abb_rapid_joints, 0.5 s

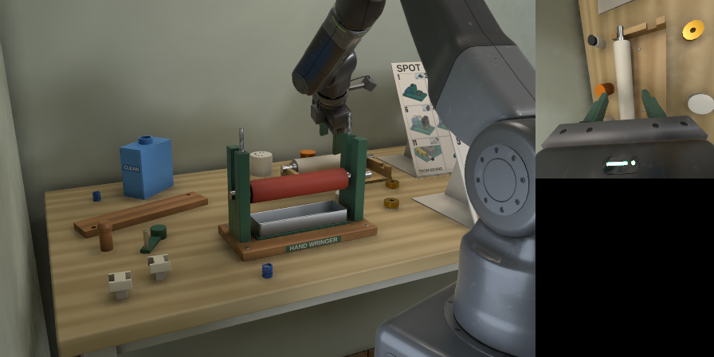R joints 19 55 72 -28 28 -68, 689 -331 923, 35 -36 -87, -86 24 -45, 60. Torso joints 482. Base. Camera -160 549 1230, 74 -60 -32, -63 -78 0
MoveAbsJ [19.0,55.1,71.9,-28.0,28.5,-68.4], vmax, fine, tool0;
g_MoveTo 60.4;
Set_torso [482.3];
Set_base [0.0,0.0,0.0];

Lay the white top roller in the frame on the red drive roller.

MoveAbsJ [19.1,56.1,71.8,-29.8,27.4,-66.8], vmax, fine, tool0;
